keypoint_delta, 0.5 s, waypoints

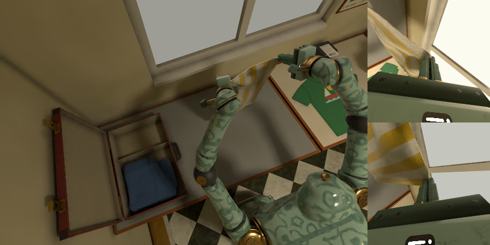R 353 571 529, -38 50 78, -18 -87 46, 3. L 122 605 450, 11 55 83, -22 -80 56, 3. Base. Camera 1110, -7 91 41, 100 7 0

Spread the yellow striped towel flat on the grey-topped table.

R483523533505473518507479511 L508502525453470513449467524 B500500500
